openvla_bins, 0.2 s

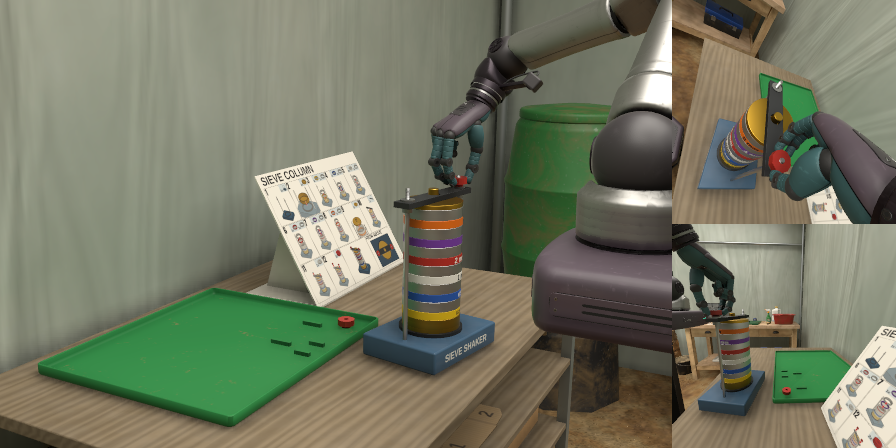R 216 -83 1452, 0 97 22, -88 10 -46, 23, tips 15 26 124, 24 64 125, 6 65 125, -10 40 62, -21 40 56. Base. Camera 551, 0 -97 -23

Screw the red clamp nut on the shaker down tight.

128 128 128 128 142 131 21 129 136 125 128 124 127 128 125 126 128 128 127 128 128 126 128 128 128
